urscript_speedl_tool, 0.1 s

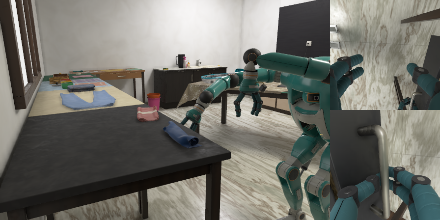R 83 434 1230, -56 80 -23, 73 60 33, 0, tips 0 -5 145, 12 3 144, -12 2 145. L 347 269 1031, -4 100 -2, -91 -5 -41, 71, tips 0 45 145, 12 -43 146, -12 -43 146. Base. Camera 1188, -1 24 97, 100 2 0

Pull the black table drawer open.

speedl(in_tool([-0.001, 0.158, -0.115, -0.15, 0.02, -0.02]), a=5) # right
rq_move(255) # right
set_thumb([0.000, 0.000, 0.000]) # right
set_index([0.000, 0.000, 0.000]) # right
set_middle([0.000, 0.000, 0.000]) # right
speedl(in_tool([0.000, 0.000, 0.000, 0.00, 0.00, 0.00]), a=5) # left
rq_move(110) # left
set_thumb([0.000, 0.000, 0.000]) # left
set_index([0.000, 0.000, 0.000]) # left
set_middle([0.000, 0.000, 0.000]) # left
set_base([0.000, 0.000, 0.00])
